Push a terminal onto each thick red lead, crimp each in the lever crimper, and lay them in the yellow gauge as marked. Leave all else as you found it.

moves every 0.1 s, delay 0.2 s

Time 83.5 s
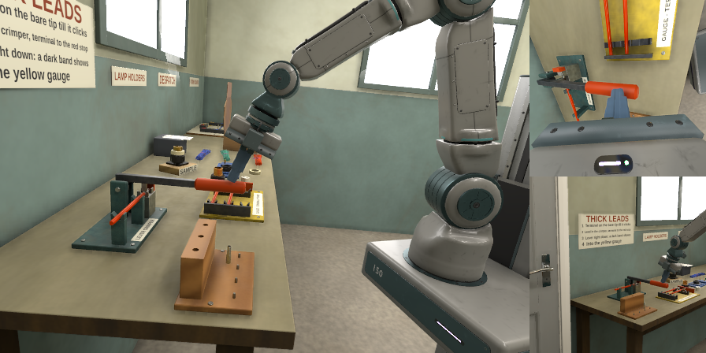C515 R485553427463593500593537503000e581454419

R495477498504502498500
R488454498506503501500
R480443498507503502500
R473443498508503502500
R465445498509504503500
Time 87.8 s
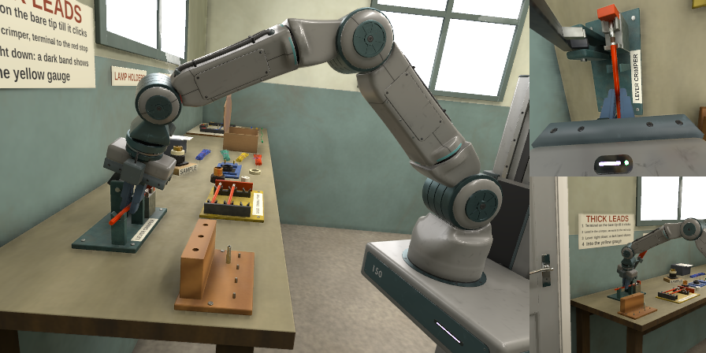C515 R438565405470593520595530502007e536480407

R533491523
R545498536501501501500
R549503540501501501500
R550507542e537474517
R550507544501500500500e534478518
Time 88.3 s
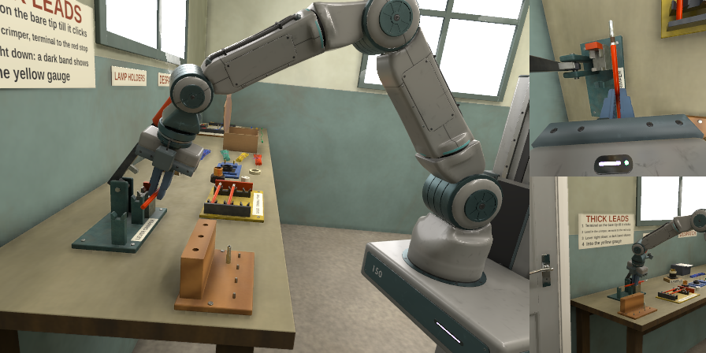C515 R453561417468592521595532502007e550468412

R548507546e532482518
R547507546500500499500
R545507548500500497500
R542506551500500497500
R538506553499500496500
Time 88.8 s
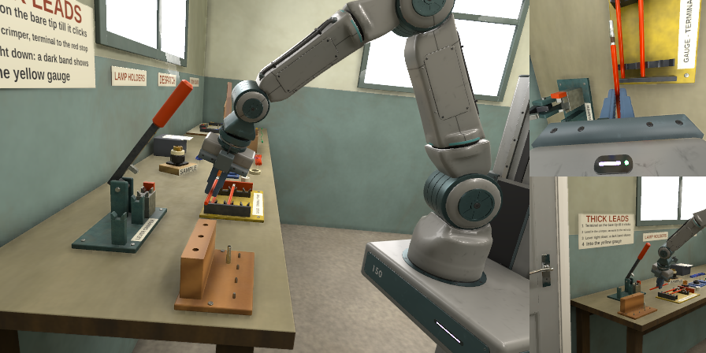C515 R477565441469593522595531502007e566459421

R534507551499500496500
R523511537499500496500
R513513521
R504510508
hold
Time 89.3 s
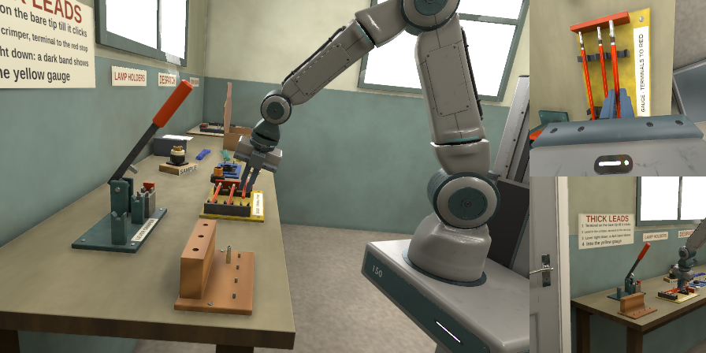C515 R491569461474594520597526502007e570458428

hold
hold
hold
R500501501
R500502501500500499500
R500505501
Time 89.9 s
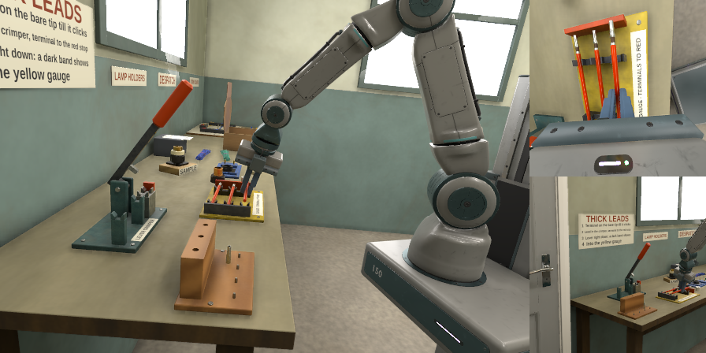C515 R492571462474594521597526502007e570458428

R500507500
R500510500
R500510500
R500508500
R500504500
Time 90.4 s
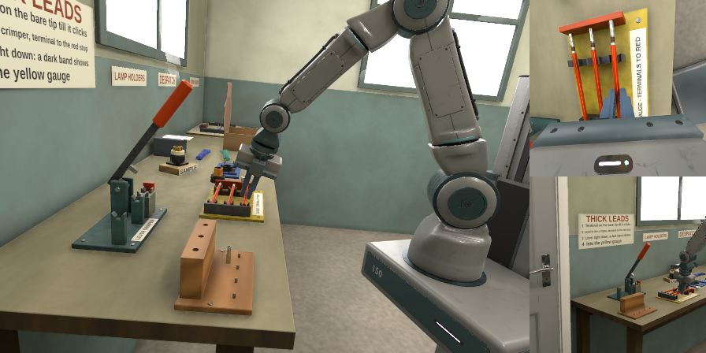C515 R491574462475595520597525502007e567459429

R500502500
R500501500500500500511
hold
hold
hold
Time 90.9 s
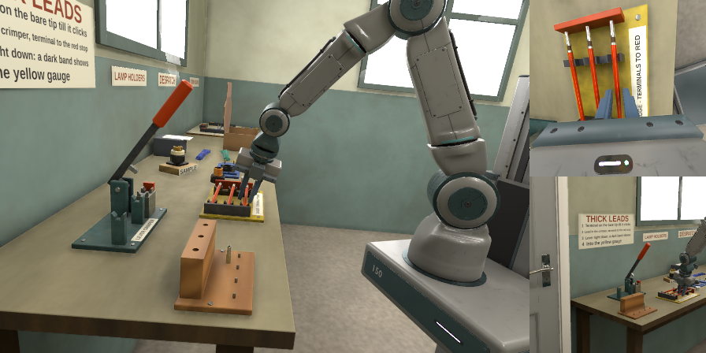C515 R492576462475595520597525502018e566459429

hold
hold
R502493498
R505484497
R509468495
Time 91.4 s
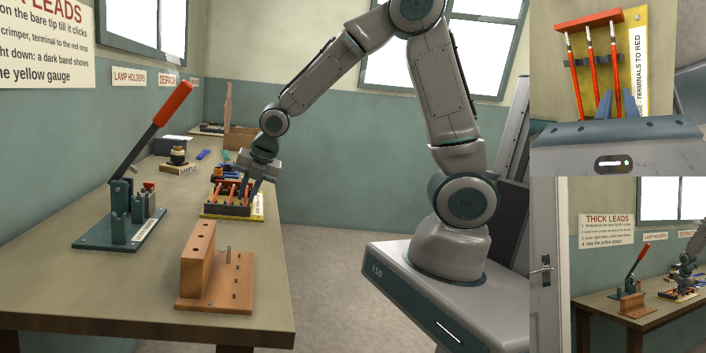C515 R492575462475595520597525502018e567459429

R513457494500500500532
R514450494
R514452495
R511463497
R507476498
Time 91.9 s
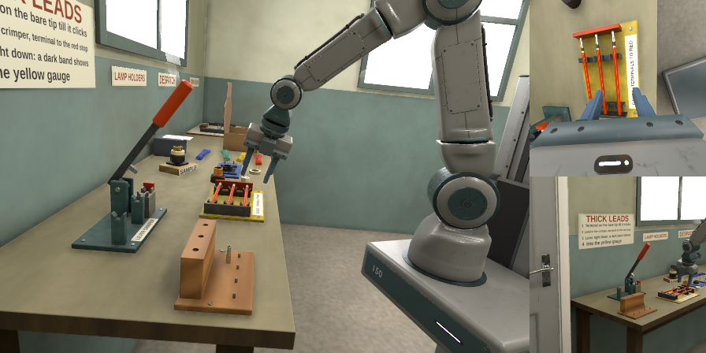C515 R498555460475595521597525502050e584453424

R503489499
hold
hold
R500500500
hold
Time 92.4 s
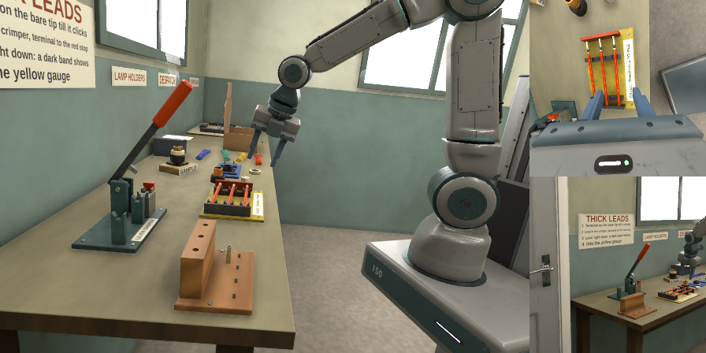C515 R500548459475595520597525502050e588452422

hold
hold
hold
hold
hold
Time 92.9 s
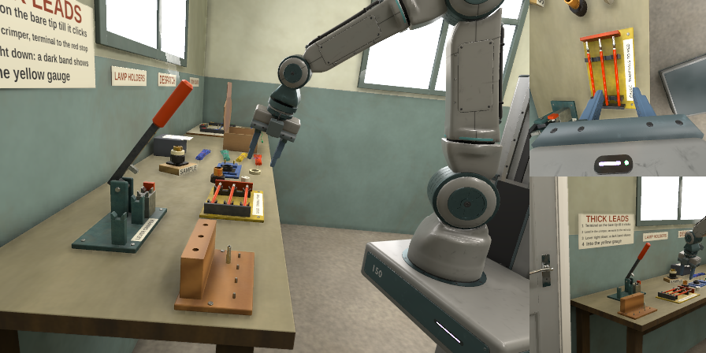C515 R500548459475595520597525502050e589452422

hold
hold
hold
hold
hold
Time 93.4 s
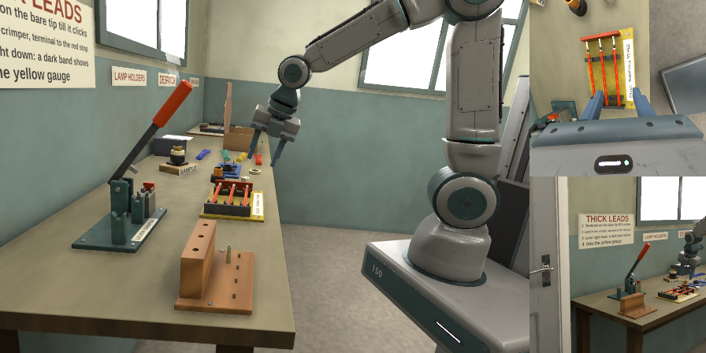C515 R500548459475595520597525502050e589452422

done
